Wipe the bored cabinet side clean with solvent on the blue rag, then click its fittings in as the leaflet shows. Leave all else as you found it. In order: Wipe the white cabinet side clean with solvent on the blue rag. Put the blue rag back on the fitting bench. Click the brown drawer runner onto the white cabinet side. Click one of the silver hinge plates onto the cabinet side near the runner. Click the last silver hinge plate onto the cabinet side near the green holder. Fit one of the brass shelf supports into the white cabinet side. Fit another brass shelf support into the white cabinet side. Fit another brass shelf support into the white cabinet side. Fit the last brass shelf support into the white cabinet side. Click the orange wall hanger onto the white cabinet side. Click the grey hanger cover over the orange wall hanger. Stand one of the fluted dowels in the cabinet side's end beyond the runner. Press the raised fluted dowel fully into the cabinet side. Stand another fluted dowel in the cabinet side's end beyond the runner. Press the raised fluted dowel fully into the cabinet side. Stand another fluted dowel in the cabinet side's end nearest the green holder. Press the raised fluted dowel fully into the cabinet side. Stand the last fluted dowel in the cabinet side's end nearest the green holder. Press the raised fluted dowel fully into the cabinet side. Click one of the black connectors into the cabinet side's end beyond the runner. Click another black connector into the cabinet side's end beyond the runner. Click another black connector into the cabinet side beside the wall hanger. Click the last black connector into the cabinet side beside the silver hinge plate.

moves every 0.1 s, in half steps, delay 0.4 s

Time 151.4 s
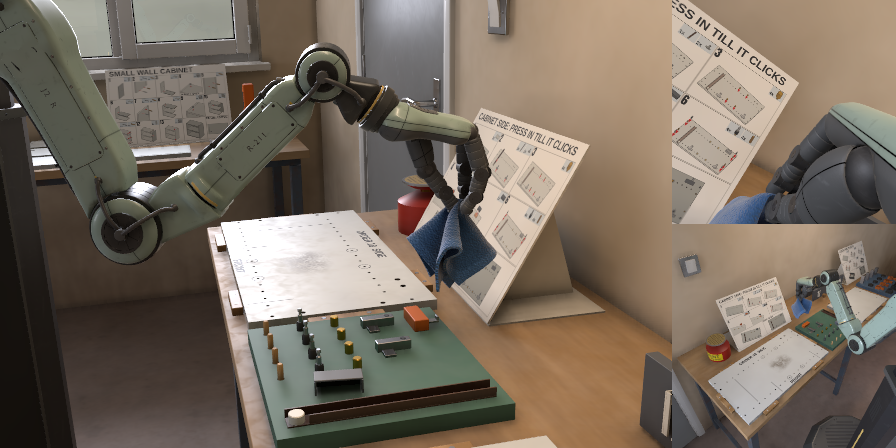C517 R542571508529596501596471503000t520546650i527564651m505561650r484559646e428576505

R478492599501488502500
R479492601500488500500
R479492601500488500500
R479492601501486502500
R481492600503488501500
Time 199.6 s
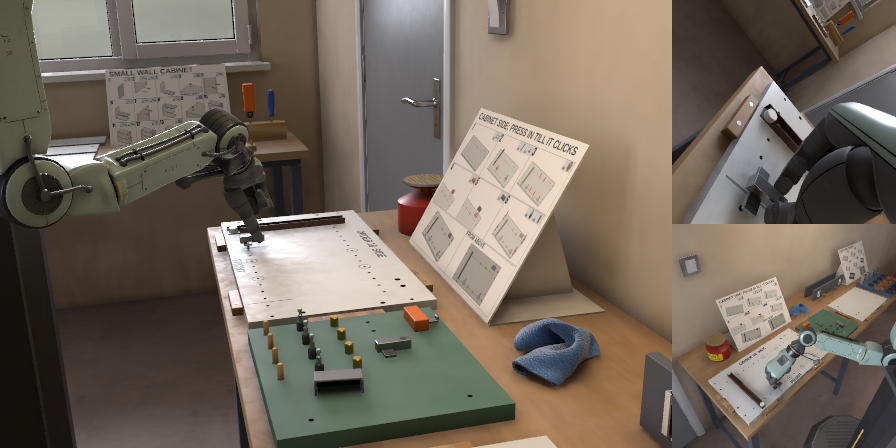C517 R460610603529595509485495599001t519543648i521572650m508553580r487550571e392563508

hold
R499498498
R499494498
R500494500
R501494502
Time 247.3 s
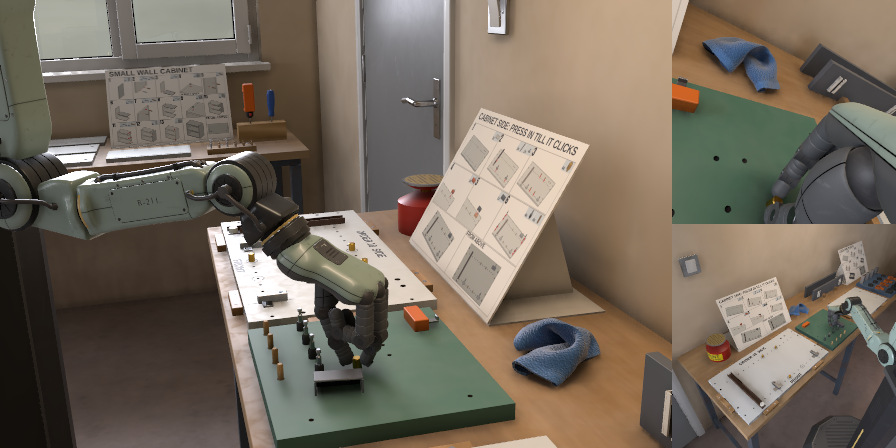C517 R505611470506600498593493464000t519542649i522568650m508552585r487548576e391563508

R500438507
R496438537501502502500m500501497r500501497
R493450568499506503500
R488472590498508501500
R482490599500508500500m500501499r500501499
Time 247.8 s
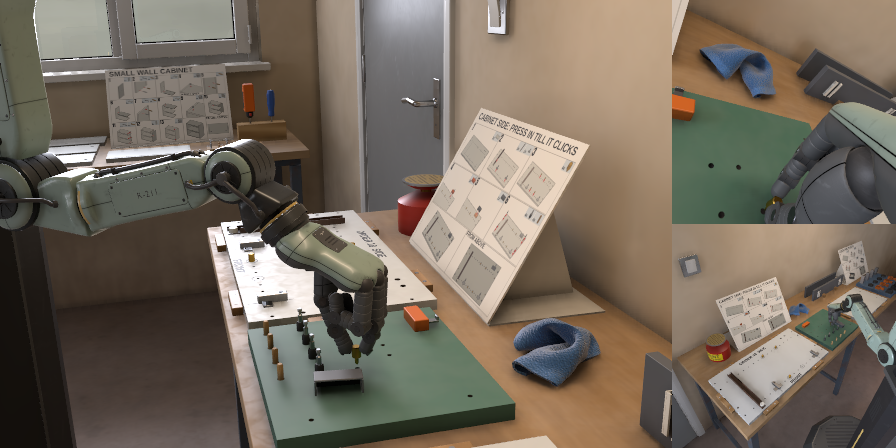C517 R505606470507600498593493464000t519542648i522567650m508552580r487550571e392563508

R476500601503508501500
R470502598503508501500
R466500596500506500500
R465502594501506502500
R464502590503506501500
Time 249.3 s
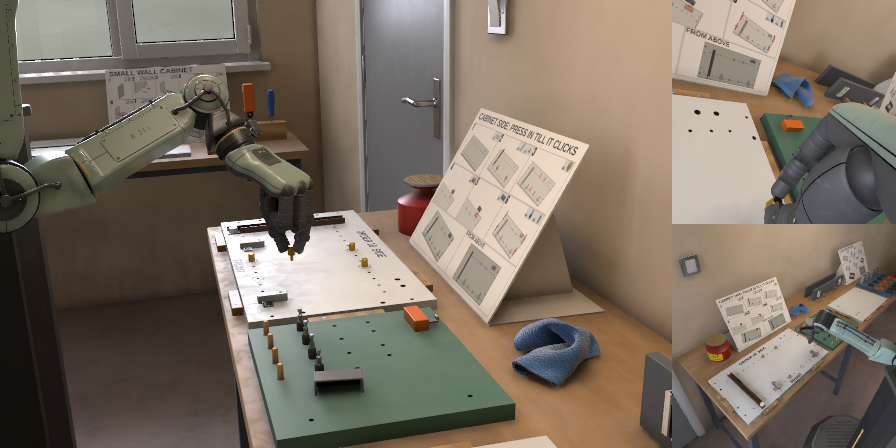C517 R481595536507600496584492446000t519542648i522567650m508554576r486551568e384562502

R481560525
R494546506
R499522498
hold
hold
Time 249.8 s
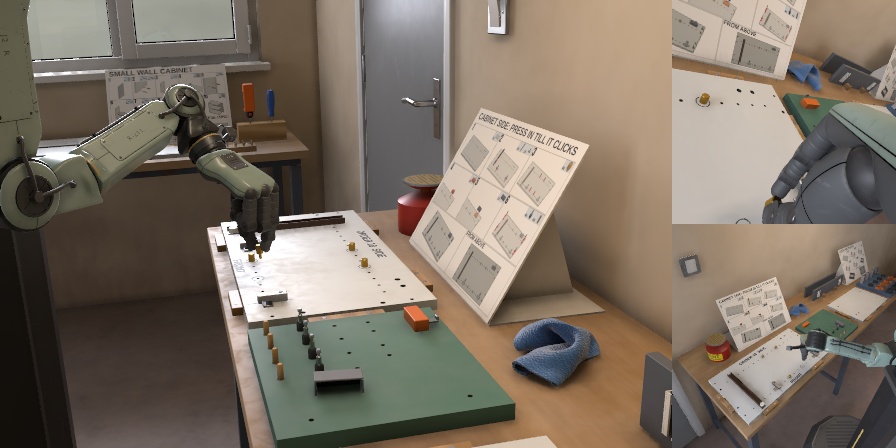C517 R465602558507600496580492441000t521541649i522567651m508554576r486551568e388563503

Rt501510497
R501502502499500506500
R503506501497500514500
R504510502497500514500
R503508501498500508500
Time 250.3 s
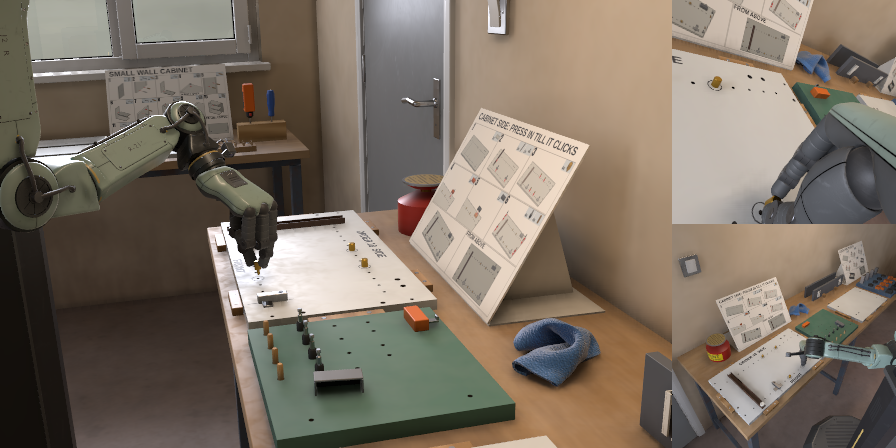C517 R464608558505600496580494441000t522541649i522567651m508554576r486551568e388562503

R500506500
R500506500
R500506500
Rt500510497
hold
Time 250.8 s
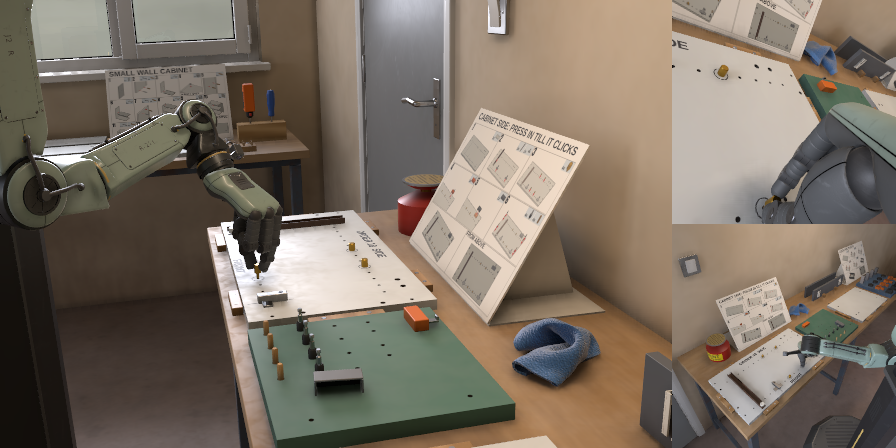C517 R465610559497600495581499441000t521542649i522567651m508554576r486551568e390563506

hold
R499504498t500505498i500495498
R499508498t500501500i500499500
R500508500t500499500i500501500
hold
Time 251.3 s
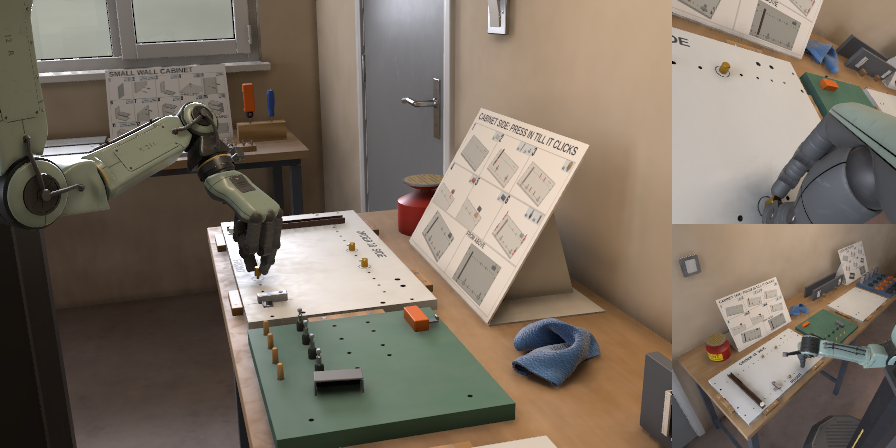C517 R465611559497600495581500441000t521542649i522568651m508554576r486551568e390563506

Rt500499500i500501500
R500500500i500501500
Rt501496500i500505500
R500494500t500493500i499509500m500498504r500498505
R500472500t499490500i498511500m500499504r500497508
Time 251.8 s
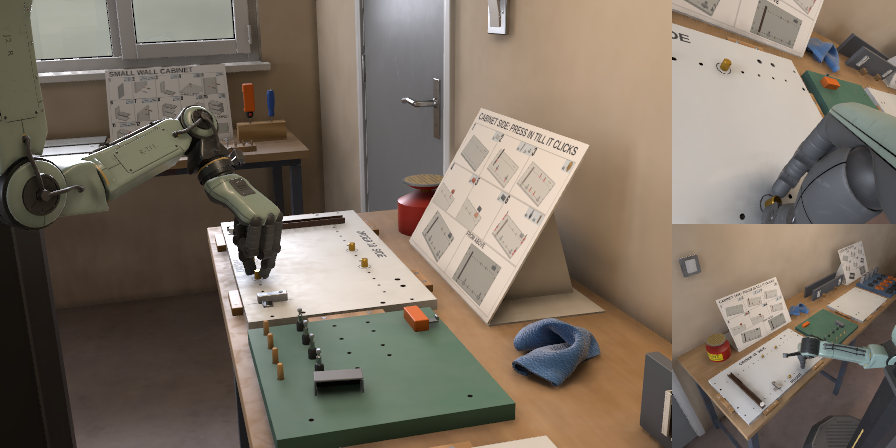C517 R464612559497600495581500441003t521540649i522569651m508554576r486551568e390563506

R505450497i498509500m500499509r500497508
R523438480500492500500i499505499m500500506r500499506
R544438461499484498500t499499499r500500504
R560460445501478497500m500500503
R567486438501474497500r500500502
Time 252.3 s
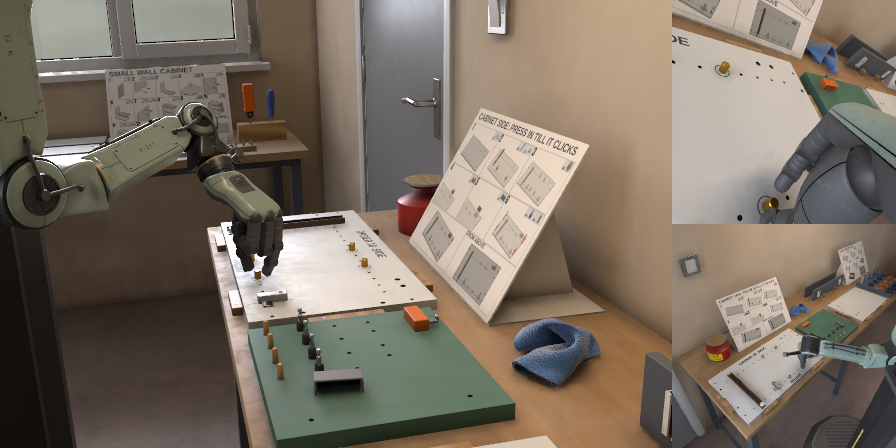C517 R464610559497600495581500441013t521533649i521578651m508553579r487549572e390563506

R567498435501474497500m500500503
R568500437502474496500m499500503
R569500438501474494500
R568500437501476494500
R568502437502476496500
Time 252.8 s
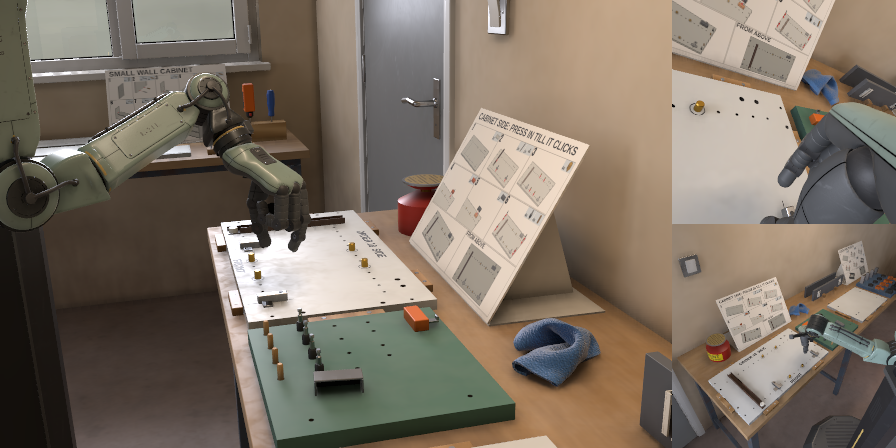C517 R477597547498600495589499455019t519529648i520583650m508552587r487548579e388563504

R570502436501474497500
R572502435499472496500
R575502432501472494500
R578500430502472496500
R580500429502472496500
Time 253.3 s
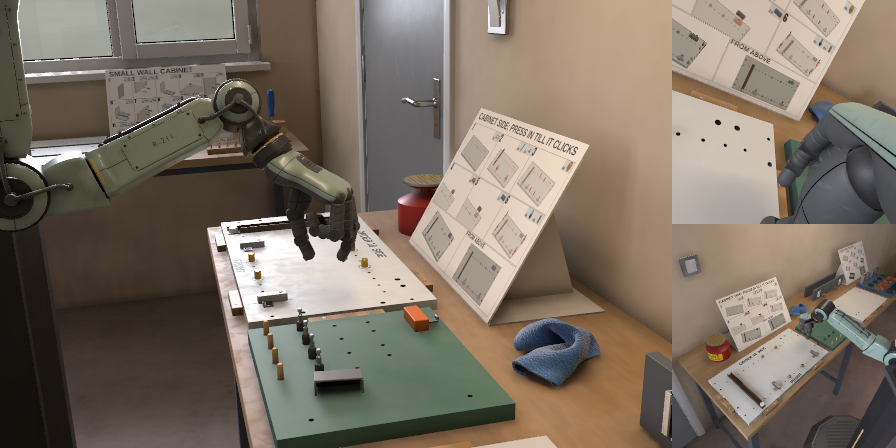C517 R497597530501600497598499478019t519529648i520583650m508552589r487548580e387563506

R577502431502474496500
R556510447502480499500
R534518468502488499500
R515514487501494497500
R503504498
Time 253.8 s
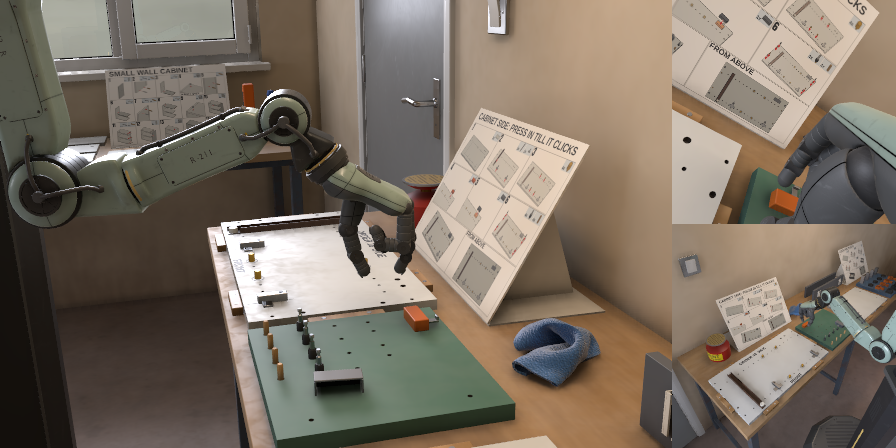C517 R518597512503600499600497506019t519529648i520583650m508552589r487548580e403562508

hold
hold
R498522501
R498544501
R498550501
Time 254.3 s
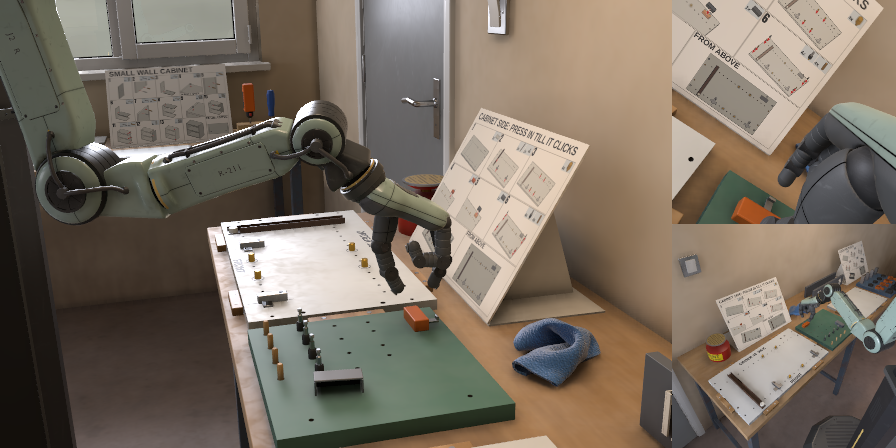C517 R527600504504600501598495517019t519529648i520583650m508552589r487548580e412560505

R500542500
R500524500
R500508500
hold
hold
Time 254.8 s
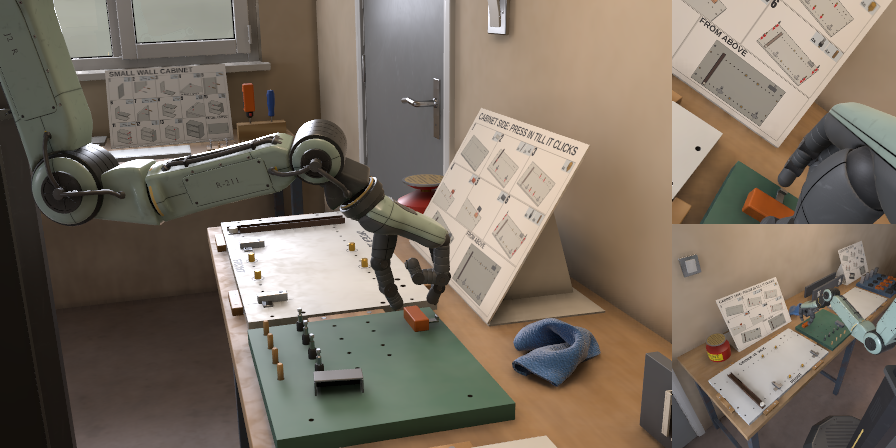C517 R527607504504600501598496517019t519529648i520583650m508552589r487548580e411561505

R498502501
Rt500503500i500496500
R500502500
Rt500503500i500496500
Rt500503500i500496500
Ri500496500
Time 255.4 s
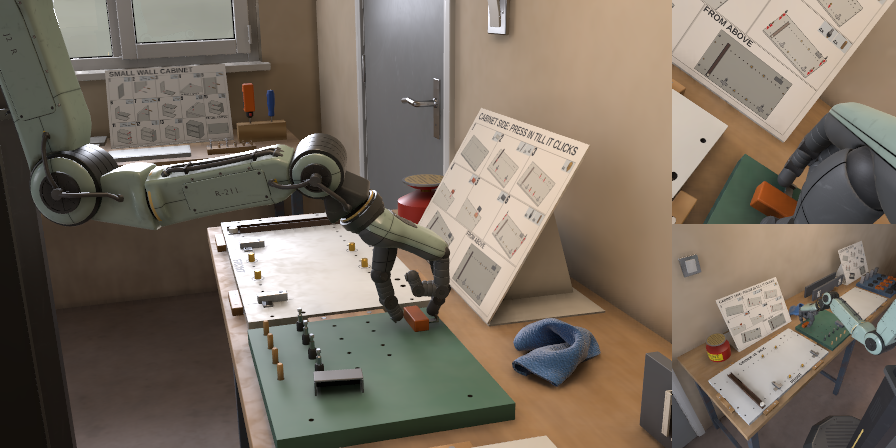C517 R527611504505600501598495517019t519529648i520583650m508552589r487548580e410561505

Rt500503500i500496500
Ri500495500
Rt500503500i500495500
Ri501495500
Rt500499500i500498499
